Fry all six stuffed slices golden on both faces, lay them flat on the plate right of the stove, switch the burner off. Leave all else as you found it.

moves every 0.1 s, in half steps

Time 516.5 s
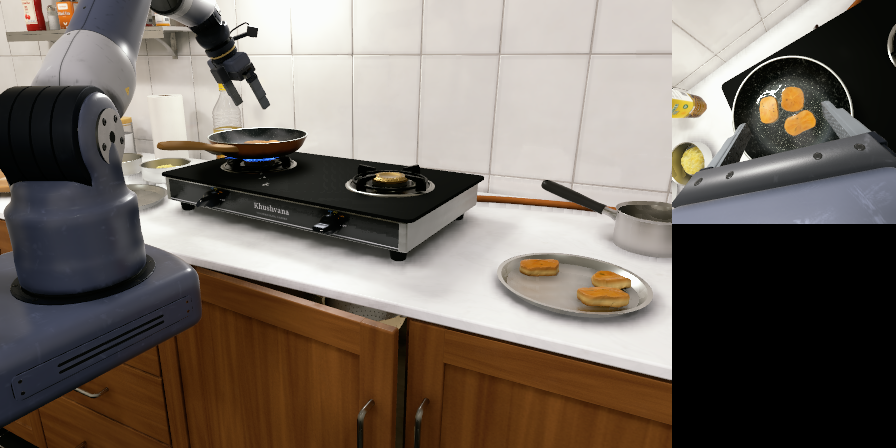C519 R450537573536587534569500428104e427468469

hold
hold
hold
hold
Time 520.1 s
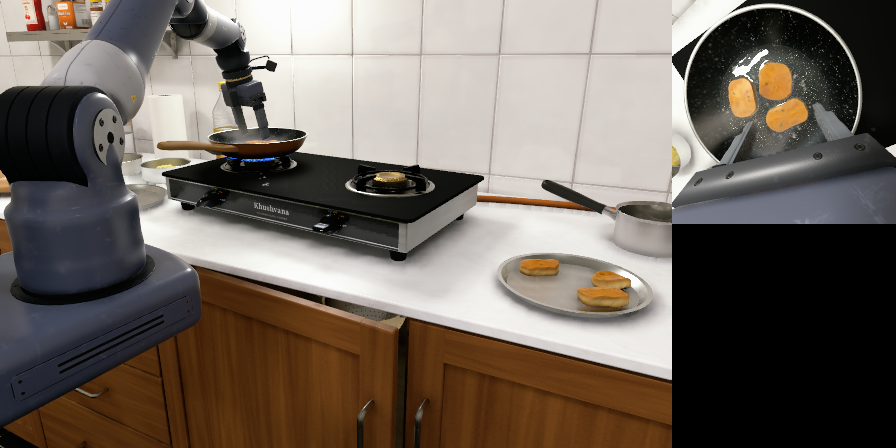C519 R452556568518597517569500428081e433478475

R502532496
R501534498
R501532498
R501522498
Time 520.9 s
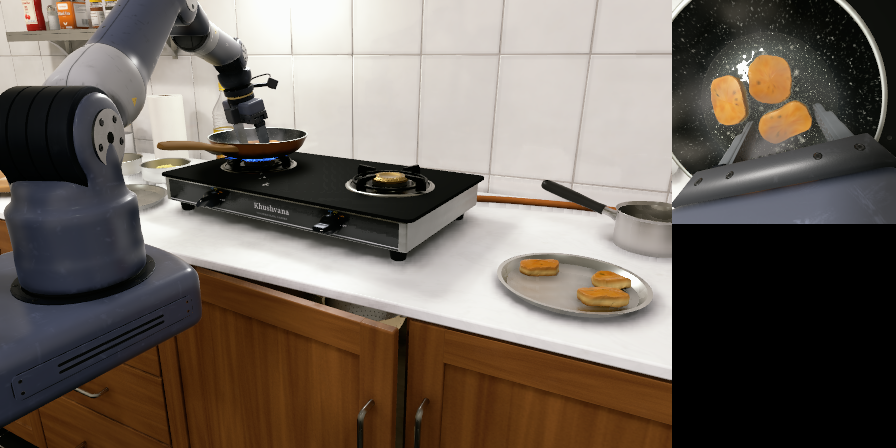C519 R452565567518597517569500428081e433481477

R501498498500500500471
hold
hold
hold
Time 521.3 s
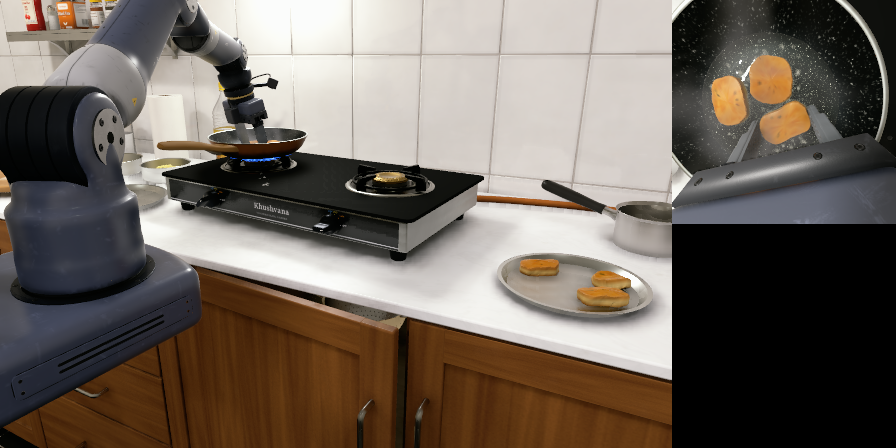C519 R452565568518597517569500428061e433481477

hold
hold
hold
hold
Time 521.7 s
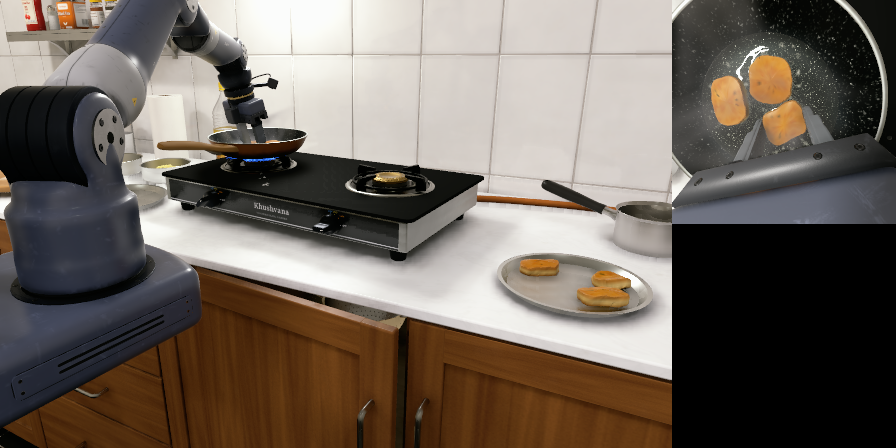C519 R452565568518597517569500428053e433481477

hold
R500494496
R500486496
R501472498
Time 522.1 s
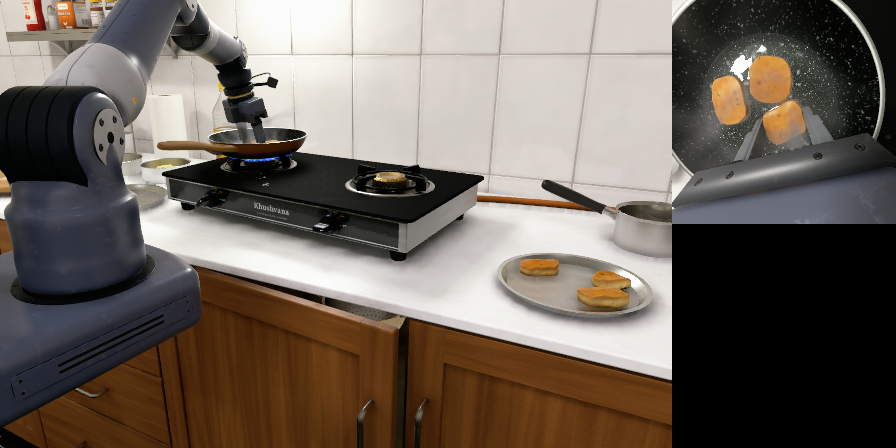C519 R452564567518597516569500428053e433480476

R502460496
R511450488500502500500
R525444479502504501500
R544448464503508499500
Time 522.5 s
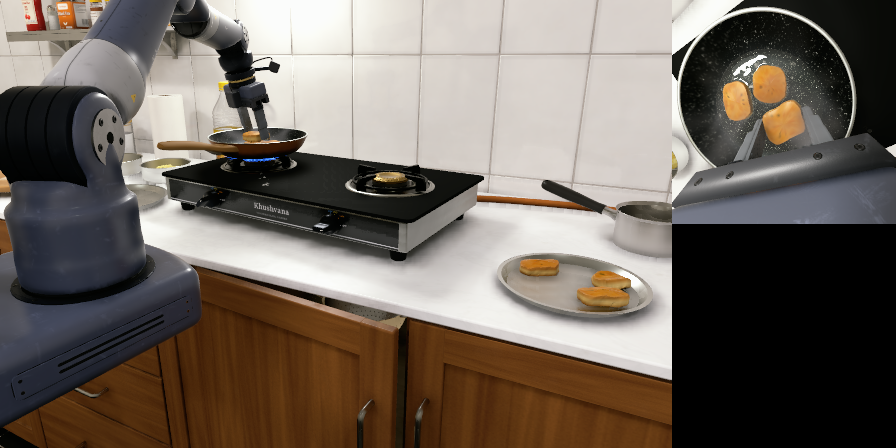C519 R454554566518597517568500427052e434475473

R563458450501514498500
R584472436501518498500
R599484426502518496497
R602494423502518496497
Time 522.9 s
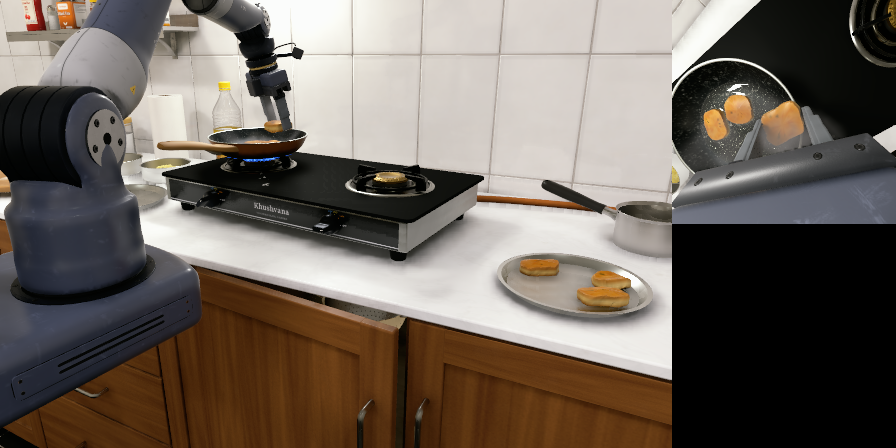C519 R472548553522596516559500419050e441465464

R602502423502520496497
R602508423502522496500
R596510426502520496500
R556506455502510496500
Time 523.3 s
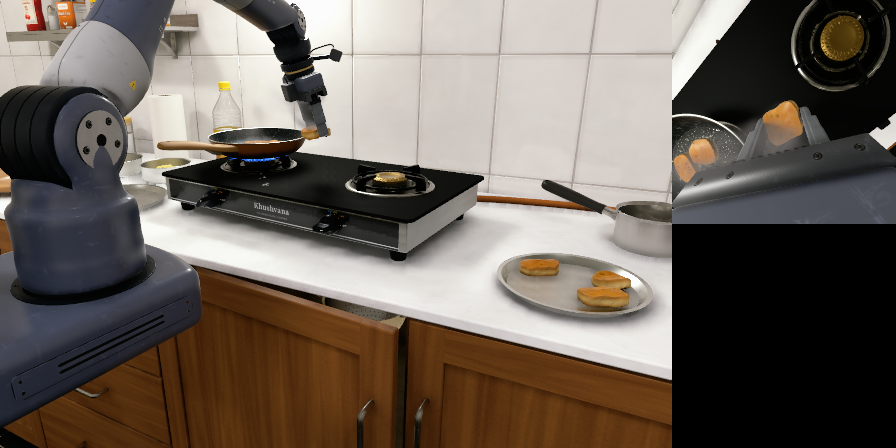C519 R494550537526596514546500411047e449459456

R516500486
R498498499
R499498497500500500500
R500498496
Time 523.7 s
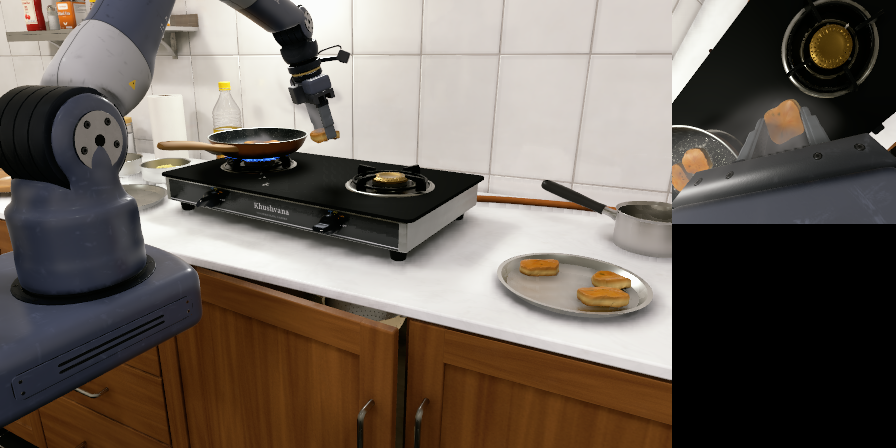C519 R496550535527595514545500411047e450459455

R517500484500504500500
R538504471501508498500
R551506464501510498500
R553508460501510498500
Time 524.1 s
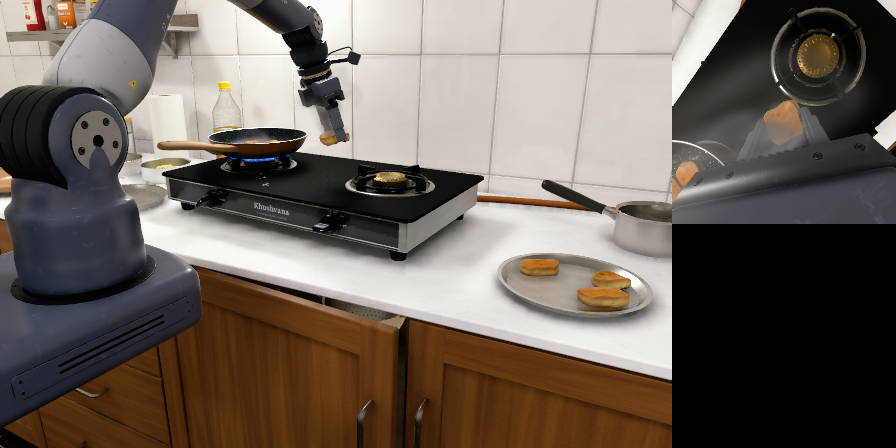C519 R503551530528595513540500408047e452458453

R568512448499514497500
R588512433500518496500
R600516424502520496500
R602516423502520496500
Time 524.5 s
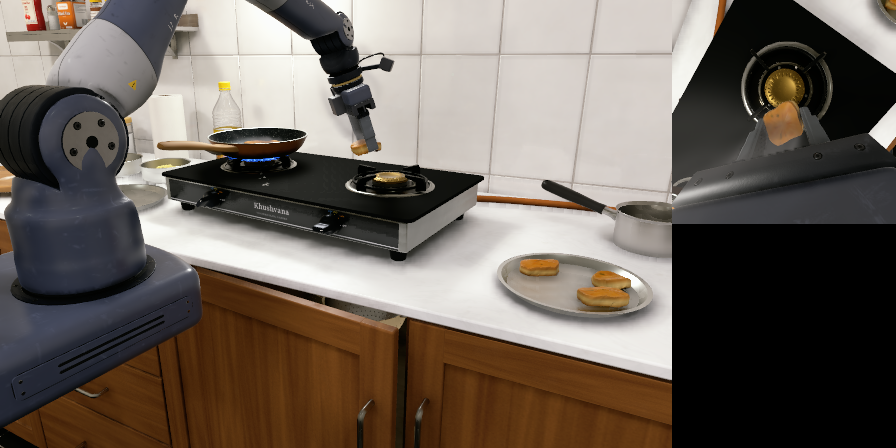C519 R521554517531594510528500404047e460459449

R601516425500520496500
R600516427501520494500
R601520425501520494500
R599524426500520496500
